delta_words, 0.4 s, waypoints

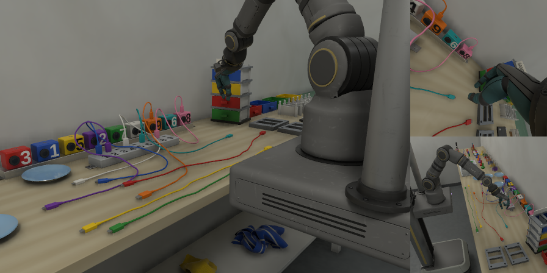R 67 181 1155, 17 97 14, -45 -5 89, 8, tips 13 24 104, 13 54 105, 5 36 62. Base. Camera 326, 0 26 96, 100 0 0

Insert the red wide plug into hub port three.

R right 94 down 40 away 30 tipaway 15 ccw 24 tipright 18 open 1t500500500i500499500m500500500 B500500500
